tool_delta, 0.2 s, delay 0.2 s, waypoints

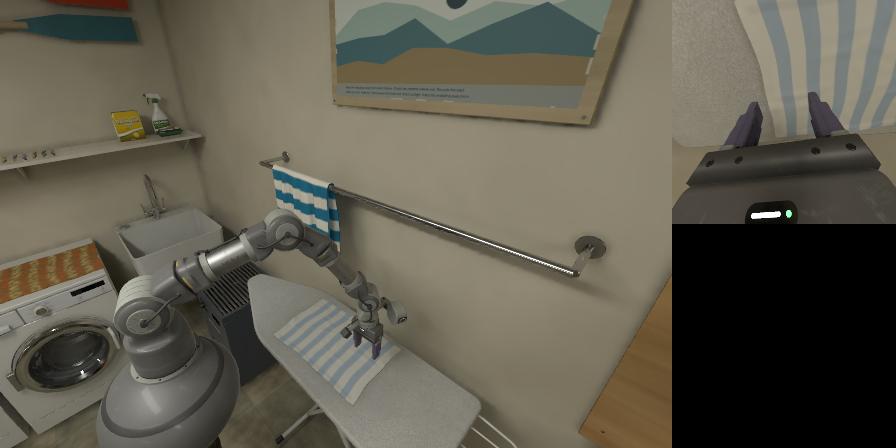R 75 844 707, 0 100 0, -74 0 68, 65. Camera 1831, -2 46 89, 100 3 0

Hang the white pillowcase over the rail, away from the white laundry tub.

R500502518500500500500
